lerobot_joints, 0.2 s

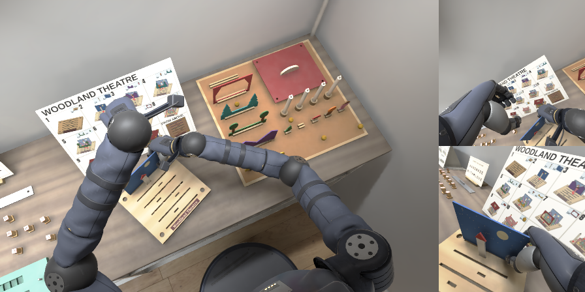R joints 50 15 -51 81 44 -61 37, 621 32 56, -10 37 -92, 96 30 1, 0, tips 15 41 124, 24 54 125, 6 53 125, -10 43 56, -22 41 51. L joints 98 13 -62 79 58 -103 55, 610 25 385, 0 0 -100, -100 0 0, 30, tips 15 -24 124, 21 -69 126, 4 -69 125, -12 -70 122, -27 -72 109. Torso joints 725. Base. Camera 249 28 1083, 28 -19 -94, -56 -83 0
{"right_j1.pos": 49.9, "right_j2.pos": 14.8, "right_j3.pos": -51.2, "right_j4.pos": 80.6, "right_j5.pos": 44.2, "right_j6.pos": -60.9, "right_j7.pos": 37.0, "right_grip.pos": 0, "right_thumb_x.pos": 15.0, "right_thumb_y.pos": 40.6, "right_thumb_z.pos": 123.9, "right_index_x.pos": 23.9, "right_index_y.pos": 53.8, "right_index_z.pos": 125.1, "right_middle_x.pos": 6.1, "right_middle_y.pos": 53.0, "right_middle_z.pos": 124.5, "right_ring_x.pos": -10.4, "right_ring_y.pos": 42.9, "right_ring_z.pos": 56.0, "right_little_x.pos": -22.0, "right_little_y.pos": 41.4, "right_little_z.pos": 51.0, "left_j1.pos": 98.1, "left_j2.pos": 12.8, "left_j3.pos": -61.8, "left_j4.pos": 79.0, "left_j5.pos": 57.5, "left_j6.pos": -103.0, "left_j7.pos": 55.3, "left_grip.pos": 31, "left_thumb_x.pos": 15.1, "left_thumb_y.pos": -24.4, "left_thumb_z.pos": 124.4, "left_index_x.pos": 21.0, "left_index_y.pos": -68.8, "left_index_z.pos": 125.6, "left_middle_x.pos": 4.1, "left_middle_y.pos": -69.2, "left_middle_z.pos": 125.4, "left_ring_x.pos": -12.4, "left_ring_y.pos": -70.2, "left_ring_z.pos": 121.7, "left_little_x.pos": -27.4, "left_little_y.pos": -72.3, "left_little_z.pos": 109.3, "t1.pos": 725.0, "forward.pos": 0.0, "left.pos": 0.0, "turn_left.pos": 0.0}

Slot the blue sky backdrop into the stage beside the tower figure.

{"right_j1.pos": 49.7, "right_j2.pos": 15.1, "right_j3.pos": -51.1, "right_j4.pos": 80.6, "right_j5.pos": 44.4, "right_j6.pos": -60.7, "right_j7.pos": 36.7, "right_grip.pos": 0, "right_thumb_x.pos": 17.2, "right_thumb_y.pos": 58.4, "right_thumb_z.pos": 116.6, "right_index_x.pos": 21.8, "right_index_y.pos": 44.1, "right_index_z.pos": 121.1, "right_middle_x.pos": 5.4, "right_middle_y.pos": 45.0, "right_middle_z.pos": 120.5, "right_ring_x.pos": -10.7, "right_ring_y.pos": 42.4, "right_ring_z.pos": 55.6, "right_little_x.pos": -21.4, "right_little_y.pos": 41.0, "right_little_z.pos": 51.8, "left_j1.pos": 98.1, "left_j2.pos": 12.8, "left_j3.pos": -61.8, "left_j4.pos": 79.0, "left_j5.pos": 57.5, "left_j6.pos": -103.0, "left_j7.pos": 55.4, "left_grip.pos": 30, "left_thumb_x.pos": 15.2, "left_thumb_y.pos": -24.4, "left_thumb_z.pos": 124.5, "left_index_x.pos": 20.9, "left_index_y.pos": -69.0, "left_index_z.pos": 125.6, "left_middle_x.pos": 4.1, "left_middle_y.pos": -69.1, "left_middle_z.pos": 125.4, "left_ring_x.pos": -12.5, "left_ring_y.pos": -70.1, "left_ring_z.pos": 121.7, "left_little_x.pos": -27.3, "left_little_y.pos": -72.1, "left_little_z.pos": 109.3, "t1.pos": 725.0, "forward.pos": 0.0, "left.pos": 0.0, "turn_left.pos": 0.0}
